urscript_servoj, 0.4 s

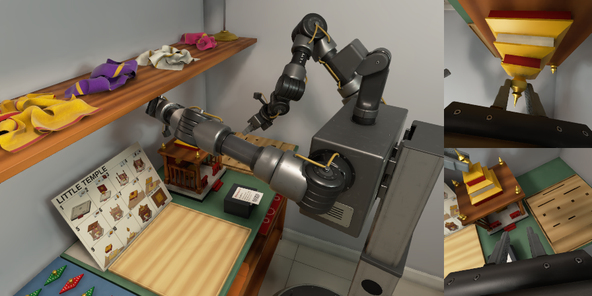R joints 136 2 -118 134 -66 -13 -140, 487 -95 309, 64 -4 -77, -6 -100 0, 34. L joints 101 7 -123 41 -4 65 -90, 720 0 322, -5 -82 -57, 100 -7 0, 28. Torso joints 724. Base. Camera -88 866 884, 51 -69 -51, -80 -60 0
servoj([2.3801, 0.0339, -2.0647, 2.3316, -1.1559, -0.2206, -2.4448]) # right
rq_move(176) # right
servoj([1.7702, 0.1264, -2.1530, 0.7072, -0.0630, 1.1350, -1.5677]) # left
rq_move(189) # left
set_torso([0.724])
set_base([0.000, 0.000, 0.0000])

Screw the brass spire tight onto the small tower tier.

servoj([2.3808, 0.0331, -2.0639, 2.3317, -1.1562, -0.2196, -2.4440]) # right
servoj([1.7872, 0.1422, -2.1544, 0.7599, -0.0768, 1.0823, -1.5540]) # left
rq_move(159) # left
set_base([0.000, 0.000, 0.0005])
